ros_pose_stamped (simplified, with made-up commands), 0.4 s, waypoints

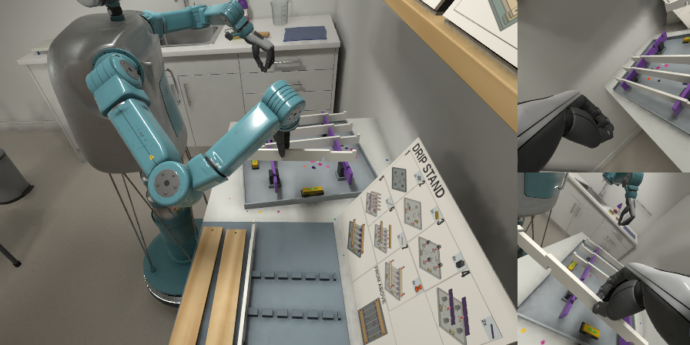R 430 -337 181, 0 -1 -100, 30 95 -1, 3, tips 15 38 125, 22 56 124, 5 56 126. L 483 158 211, 0 0 -100, -95 32 0, 0, tips 14 -42 123, 21 -50 125, 4 -49 124. Base. Camera 282 -989 675, 9 76 -65, 98 -19 -8
right_pose: {position: {x: 0.4299, y: -0.3368, z: 0.1813}, orientation: {x: 0.152, y: 0.988, z: -0.003, w: 0.001}}
right_gripper: {position: 0.0030}
right_thumb: {thumb_x: 0.0152, thumb_y: 0.0382, thumb_z: 0.1250}
right_index: {index_x: 0.0217, index_y: 0.0561, index_z: 0.1244}
right_middle: {middle_x: 0.0045, middle_y: 0.0563, middle_z: 0.1261}
left_pose: {position: {x: 0.4834, y: 0.1585, z: 0.2112}, orientation: {x: 0.584, y: -0.811, z: 0.000, w: 0.000}}
left_gripper: {position: 0.0000}
left_thumb: {thumb_x: 0.0145, thumb_y: -0.0422, thumb_z: 0.1234}
left_index: {index_x: 0.0210, index_y: -0.0501, index_z: 0.1254}
left_middle: {middle_x: 0.0043, middle_y: -0.0486, middle_z: 0.1241}
base: {forward: 0.0000, left: 0.0000, turn_left: 0.000}

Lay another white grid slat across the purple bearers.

right_pose: {position: {x: 0.5023, y: -0.2685, z: 0.1638}, orientation: {x: 0.060, y: 0.998, z: -0.003, w: 0.005}}
right_gripper: {position: 0.0000}
right_thumb: {thumb_x: 0.0154, thumb_y: 0.0531, thumb_z: 0.1199}
right_index: {index_x: 0.0207, index_y: 0.0490, index_z: 0.1216}
right_middle: {middle_x: 0.0048, middle_y: 0.0488, middle_z: 0.1226}
left_pose: {position: {x: 0.4833, y: 0.1586, z: 0.2115}, orientation: {x: 0.584, y: -0.812, z: 0.001, w: 0.001}}
left_thumb: {thumb_x: 0.0164, thumb_y: -0.0531, thumb_z: 0.1195}
left_index: {index_x: 0.0201, index_y: -0.0418, index_z: 0.1221}
left_middle: {middle_x: 0.0045, middle_y: -0.0461, middle_z: 0.1229}
